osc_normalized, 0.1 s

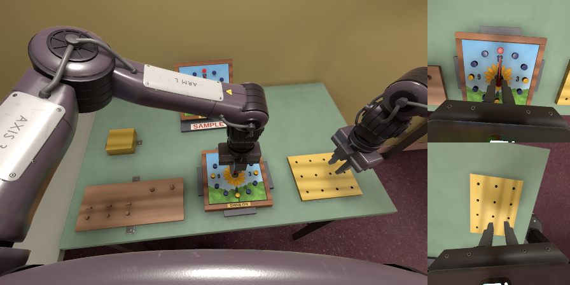R 408 -362 112, 0 0 -100, -95 -31 0, 23. L 417 -71 72, 0 0 -100, 5 -100 0, 12. Base. Head 0 56. Camera 126 -3 657, 56 0 -83, 0 -100 0

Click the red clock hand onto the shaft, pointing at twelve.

[0.000, 0.000, 0.000, 0.000, 0.000, 0.000, 0.58, 0.000, 0.000, -0.012, 0.000, 0.000, 0.000, 0.99, 0.000, 0.000, 0.000, 0.000, 0.000]
